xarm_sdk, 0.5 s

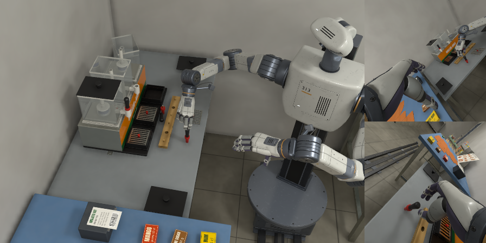R 311 -497 133, 9 -7 -99, 89 45 5, 32, tips 14 22 124, 25 69 126, 7 71 125, -10 41 64, -22 39 59. L 573 -88 458, 0 -36 -93, 0 93 -36, 96, tips 15 12 123, 21 -106 124, 4 -106 125, -13 -107 122, -28 -104 102. Base. Camera 1433 153 1527, -59 -35 -73, -52 85 1
right.set_servo_cartesian([310.6, -496.8, 132.7, 177.3, 5.7, 116.5])
right.set_gripper_position(285)
right.move_thumb(14.0, 22.4, 123.9)
right.move_index(24.8, 68.6, 125.6)
right.move_middle(6.5, 70.5, 125.1)
right.move_ring(-10.0, 40.6, 63.9)
right.move_little(-21.6, 39.1, 59.0)
left.set_servo_cartesian([573.0, -87.9, 458.0, -158.9, -0.1, -179.8])
left.set_gripper_position(850)
left.move_thumb(15.0, 12.0, 123.1)
left.move_index(21.1, -105.6, 124.2)
left.move_middle(4.0, -106.2, 125.3)
left.move_ring(-12.6, -106.9, 121.5)
left.move_little(-28.1, -104.4, 102.2)
base.move(0.0, 0.0, 0.0)

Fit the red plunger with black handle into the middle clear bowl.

right.set_servo_cartesian([309.9, -496.2, 130.7, 171.9, 21.4, 129.4])
right.set_gripper_position(306)
right.move_thumb(15.0, 21.6, 123.9)
right.move_index(24.5, 72.0, 125.3)
right.move_middle(6.4, 71.5, 125.1)
right.move_ring(-10.0, 40.6, 65.9)
right.move_little(-21.5, 39.2, 60.0)
left.set_servo_cartesian([573.0, -87.9, 458.0, -158.9, 0.0, -179.8])
base.move(0.1, 0.0, 0.0)
